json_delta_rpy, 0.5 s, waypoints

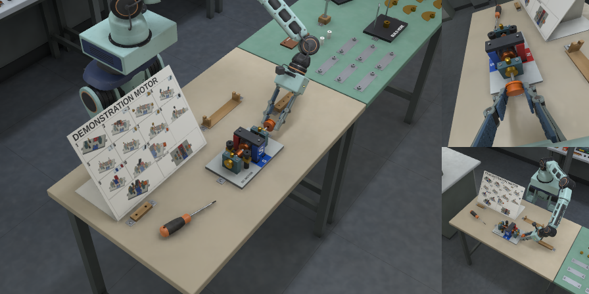R 562 114 56, 0 -67 -74, -100 0 0, 38. Base. Camera 1270 -1074 1301, -44 56 -71, 79 62 0

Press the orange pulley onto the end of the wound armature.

{"arm": {"position": {"x": -1.1, "y": -10.7, "z": 0.9}, "grip": 0.20}, "base": {"forward": -0.1, "left": 0.1, "turn_left": 0.0}}
